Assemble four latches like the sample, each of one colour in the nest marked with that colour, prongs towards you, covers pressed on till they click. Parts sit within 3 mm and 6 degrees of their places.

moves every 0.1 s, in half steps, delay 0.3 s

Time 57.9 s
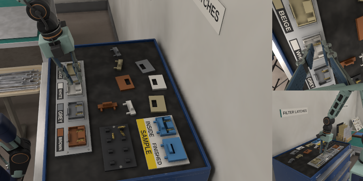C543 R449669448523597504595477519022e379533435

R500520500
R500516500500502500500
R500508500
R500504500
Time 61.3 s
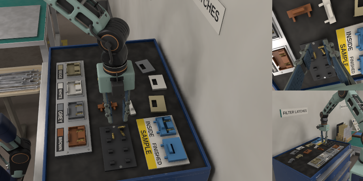C543 R490668401501600501598499518031e416554418

R500500500
hold
R500502500
R500506500
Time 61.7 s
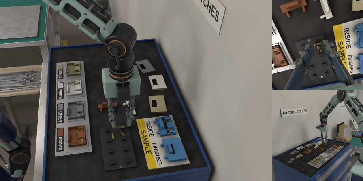C543 R492670399499600500598501518031e419557417

R500512500
R500514500
R500512500
hold
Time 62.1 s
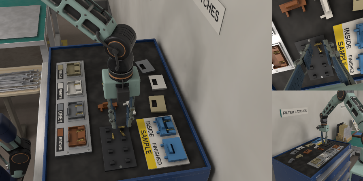C543 R492671399500600500598500518031e419557417

hold
R500500500500500500489
hold
hold
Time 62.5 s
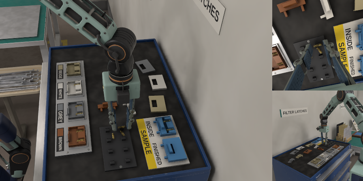C543 R492673399500600500598500518031e419558417

hold
hold
hold
R500488500
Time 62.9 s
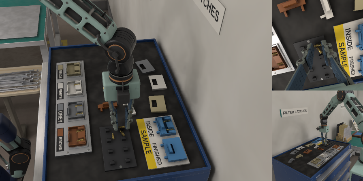C543 R492673399500600500598500518022e419558417

R496476502
R486478516500500496500
R469488531501500492500
R445492554501498490500
R429490570503498490500
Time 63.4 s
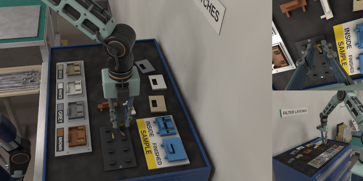C543 R492670400500600500598500518022e418557418

R420492579503500490500
R418496579503500490500
R420500577503500490500
R420502577503500490500
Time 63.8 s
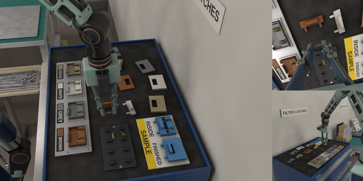C543 R479668412508600501598492518022e407546422

R422506577503500490500
R429508570503500492500
R444508554503498492500
R462506538501498494500
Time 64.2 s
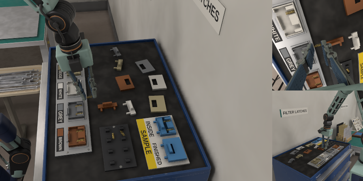C543 R462668429518598503597482518022e390537429

R480504520
hold
hold
hold
